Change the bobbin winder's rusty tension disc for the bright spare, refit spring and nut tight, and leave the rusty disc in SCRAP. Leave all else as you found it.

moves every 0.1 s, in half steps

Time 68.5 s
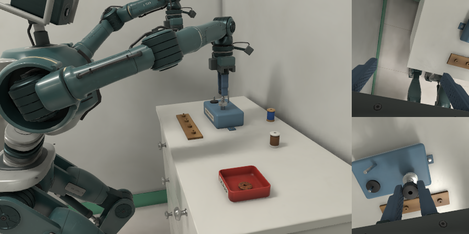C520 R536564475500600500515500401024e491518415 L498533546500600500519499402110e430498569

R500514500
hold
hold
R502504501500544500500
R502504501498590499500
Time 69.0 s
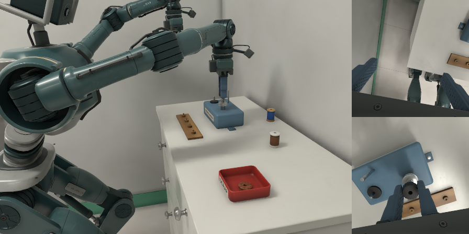C520 R536566475500600500491500400024e491519415 L498533546500600500519499402110e430498569

R502504501498606499500
R502504501498606499500
R502504501498608499500
R502504501498608499500e496488502
R502504501498608499500
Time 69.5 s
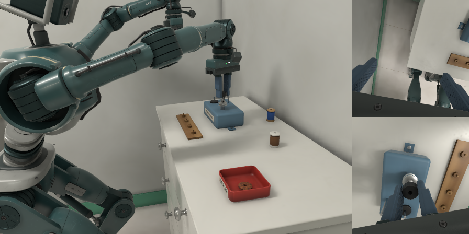C520 R536566475500600500411500455024e491517415 L498533546500600500519500402110e430498569

R502504501498608499500
R502504501498608499500
R502504501498608499500
R502504501498608499500
R502504501498608499500
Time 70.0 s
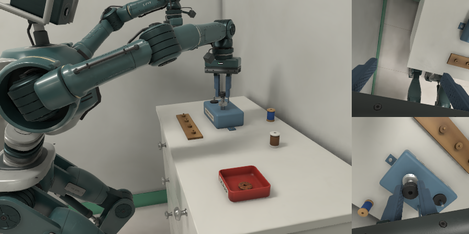C520 R536566475500600500415500553024e490515415 L498533546500600500519500402110e430498569

R502504501498608499500
R502504501498606499500e495488506
R502502501498608499500
R502502501498608499500
R502502501498608499500
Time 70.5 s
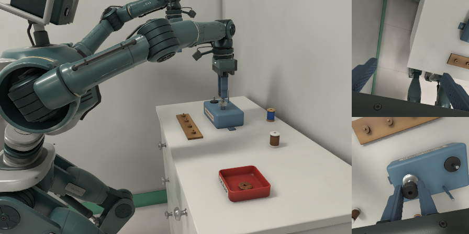C520 R536566475500600501500499600024e489512415 L498533546500600500519499402110e430498569

R502502501497608500500
R502502501497608500500
R502502501498608499500
R502502501497608500500
R502502501497608500500e492486514
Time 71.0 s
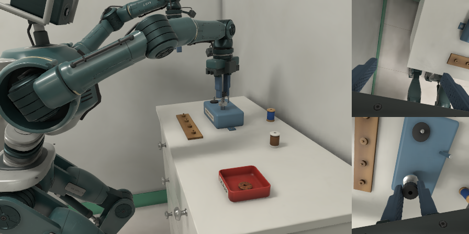C520 R536566475500600501586500552024e488510417 L498533546500600500519500402110e430498569

R502502501498606499500
R502502501498608499500
R502502501497608500500
R502502501498600499500
R502500501498560499500
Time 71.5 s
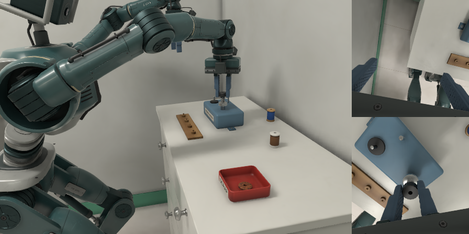C520 R536566475500600500594500465024e486507419 L498533546500600500519500402110e430498569

R502500501500522500500
hold
hold
R502500501500452500510
R502500501500406500507
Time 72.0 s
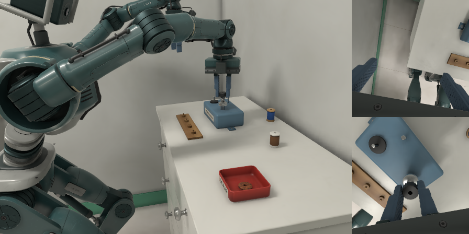C520 R536566475500600500598500479029e486507419 L498533546500600500519499402110e430498569

R502500501502390501500
R500500500502390501500
R500500500500392500500
R500500500500390500500
R500500500502390501500
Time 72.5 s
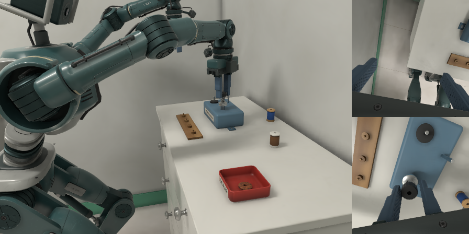C520 R536566475500600500567500574031e488510417 L498533546500600499519499402110e430498569

R501500498502392501500
R501502498502392501500
R500500500502390501500
R499500502500392500500
R500500500500390500500e500502500
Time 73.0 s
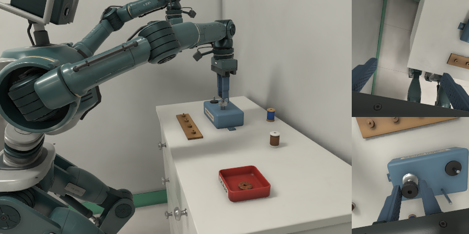C520 R536566475500600500469500595031e489513416 L498533546500600500519499402110e430498569

R500500500502390501500
R500498500502392501500
R500500500502390501500
R500500500502392501500
R500500500500392500500
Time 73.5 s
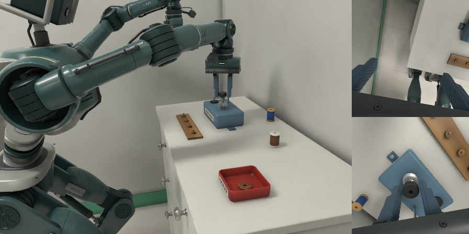C520 R536566475500600500402500521031e490515416 L498533546500600500519499402110e430498569

R500502500500390500500
R500500500502390501500
R500500500502390501500
R501500498500390500500
R500500500500392500500
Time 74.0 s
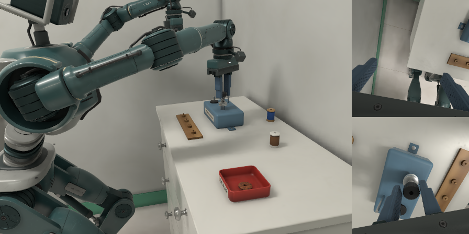C520 R536566475501600500433500426031e491518415 L498533546500600500519499402110e430498569

R500500500500392503500
R500500500500392503500
R499500502502390501500e500498500
R500500500500392500500
R500500500500390500500
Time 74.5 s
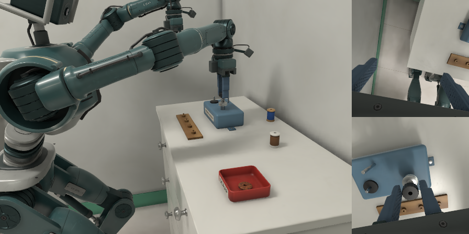C520 R536566475500600500530500405031e491518415 L498533546500600500519499402110e430498569

R499502502502396501500
R500500500502438501500
R500500500500478500500
R500500500
hold
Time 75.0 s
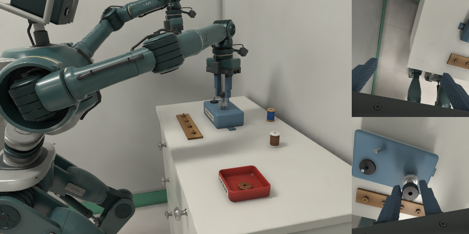C520 R536566475500600500565500424031e492519415 L498533546500600499519499402110e430498569

R500498500500510500469
R500498500500548500500
R500500500498588499500
R500500500498604499500
R500500500498610499500
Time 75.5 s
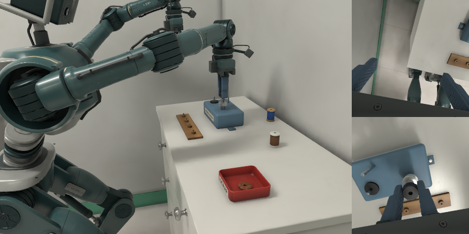C520 R536566475500600500503500400024e491519415 L498533546500600500519500402110e430498569

R500500500498610499500
R500500500498608499500
R500500500498610499500
R500500500498608499500e496488505
R500500503498610499500
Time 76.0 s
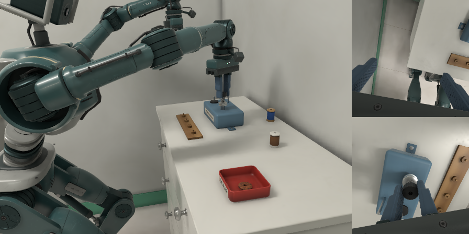C520 R536566475500600500416500446024e491517415 L498533546500600500519500402110e430498569

R500500503498608499500
R500500503500610500500
R500500503501610498500
R503500502500608497500
R503500502498608499500
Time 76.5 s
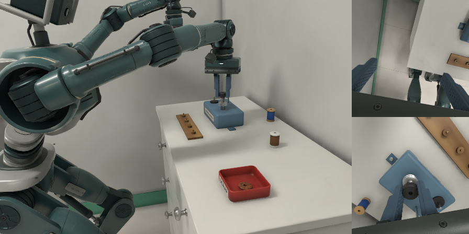C520 R536566475500600500411500546024e490515415 L498533546500600500519500402110e430498569

R503500502500610497500e495486504
R503500502500610497500
R503500502500610497500
R503500502500610497500
R504500501498610499500
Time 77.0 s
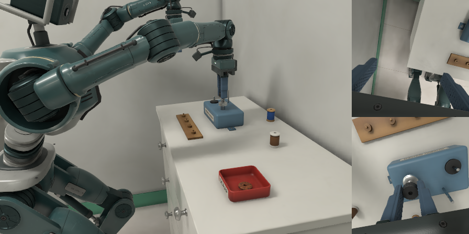C520 R535566475500600500486500599024e489513416 L498533546500600500519500402110e430498569

R504500501498610499500
R504500501498610499500
R504500501498608499500
R503500500497610498500e493484510
R503500500496610499500
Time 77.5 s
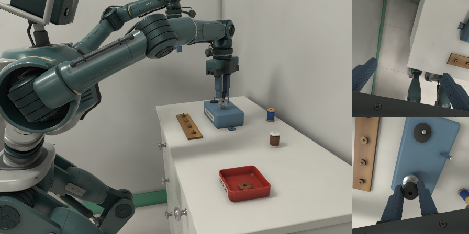C520 R536566475500600500584500554024e488510417 L498533546500600500519499402110e430498569

R503500500497608500500
R503500500500610500500
R503500500498610499500
R501500498498602499500
R501498498500564500500
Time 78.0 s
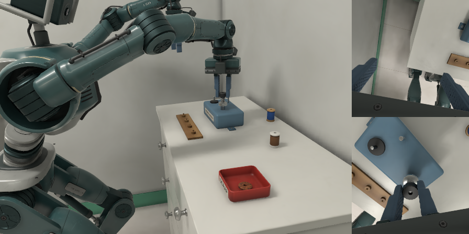C520 R536566475500600500592500460024e487507418 L498533546500600499519499402110e430498569

R500498500500522500500
hold
hold
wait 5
R498496499500454500510
R498498499500406500507
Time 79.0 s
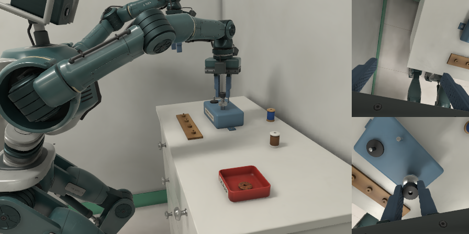C520 R536566475500600500595500470025e487507418 L498533546500600499519499402110e430498569

R500498500500392500500
R500500500500390500500
R500500500502392501500e502506497
R500502500502392501500
R500500500500390500500
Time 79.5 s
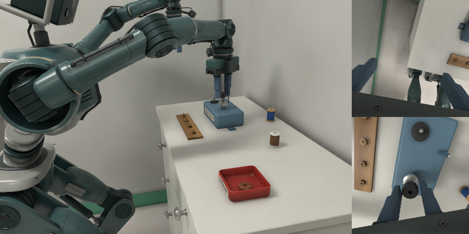C520 R536566475500600500574500567031e488510417 L498533546500600500519499402110e430498569

R500500500500390500500
R500500500502390501500
R500502500502390501500
R500500500500392500500
R500500500500392500500
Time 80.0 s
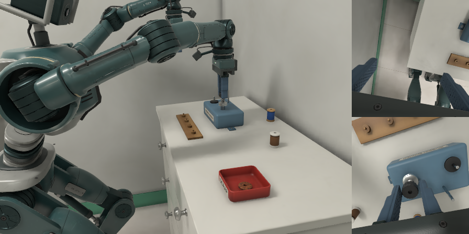C520 R536566475500600500479500598031e489513416 L498533546500600500519499402110e430498569

R500500500502392501500
R500500500502392501500
R500500500500392500500
R500502500500390500500e501502498
R500500500502390501500
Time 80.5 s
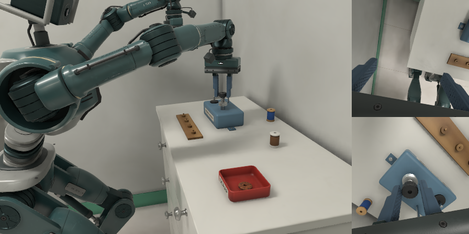C520 R536566475500600500405500531031e490515415 L498533546500600500519499402110e430498569

R500500500502390501500
R500500500500390500500
R500500500500392500500
R500500500502392501500
R500500500500390503500
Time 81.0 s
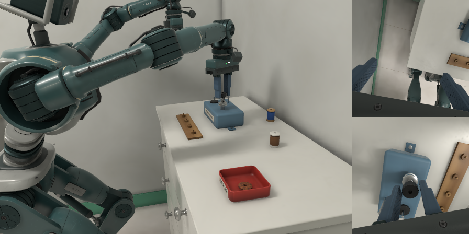C520 R536566475500600500425500434031e491517414 L498533546500600500519499402110e430498569

R501500498500390500500
R500500500500392500500
R500500500500392500500
R499500502502390501500
R500502500500390503500
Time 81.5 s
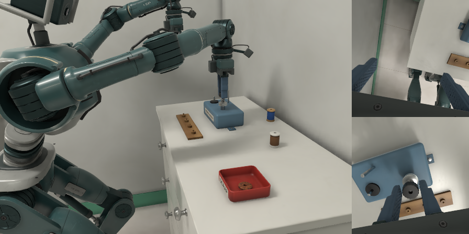C520 R536566475500600500520500402031e492519414 L498533546500600499519499402110e430498569

R500500500499398502500
R500500500500438500500
hold
hold
R500500500500500500500
hold
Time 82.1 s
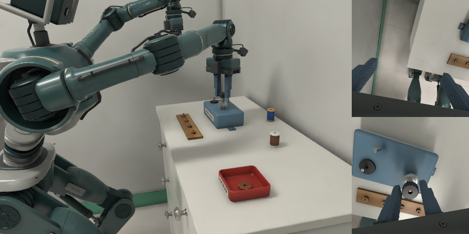C520 R536566475500600500564500423031e492520414 L498533546500600500519499402110e430498569

R500500500500508500469
R500500500500546500500e497490500
R502500501500588500500
R502498501498606499500
R502498501498610499500
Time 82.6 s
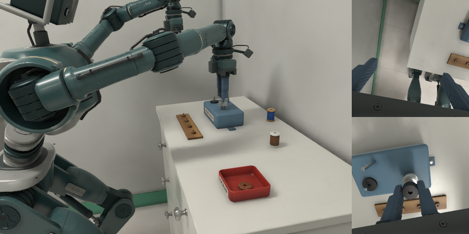C520 R536566475500600500514500401025e491519415 L498533546500600500519500402110e430498569

R502498501498610499500
R502498501498610499500
R500498500497608498500
R500498500497610498500
R500498500498610499500
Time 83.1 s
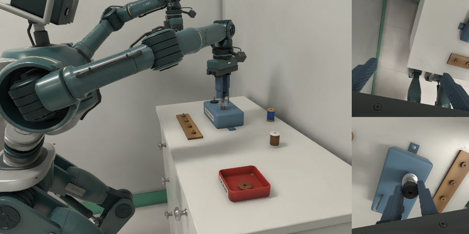C520 R536566475500600500421500438025e491517415 L498533546500600500519499402110e430498569

R502498501498610499500
R502498501498608499500e495488506
R500498500498608499500
R500498500498610499500
R500498500498608499500
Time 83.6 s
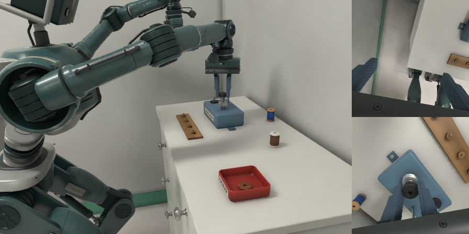C520 R536566475500600500407500538025e490515415 L498533546500600500519500402110e430498569

R500498500498608499500
R500498500498610499500
R500498500498608499500
R500498500498608499500e494484505
R500498500497610498500
